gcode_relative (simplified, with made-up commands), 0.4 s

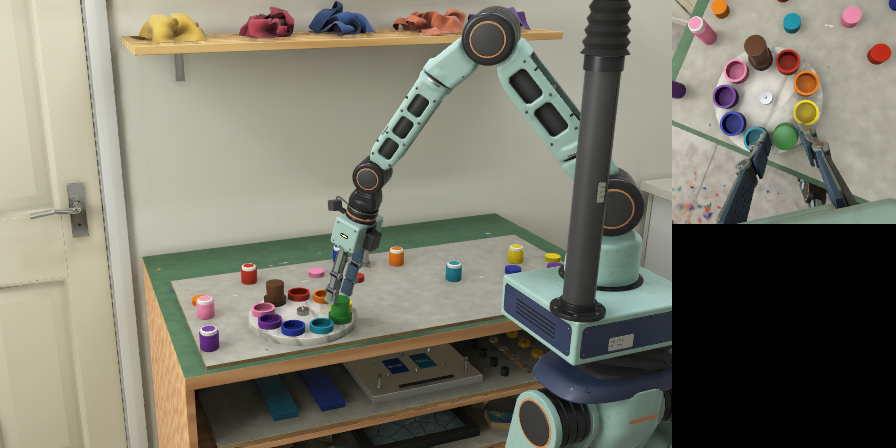R 381 382 956, 23 16 -96, 57 -82 0, 48. Base. Camera -1017 913 1607, 89 -33 -32, -35 -94 0

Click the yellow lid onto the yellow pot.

G91 G1 X12.3 Y-47.7 Z44.8 A-0.8 B1.1 C-2.6 S52.8
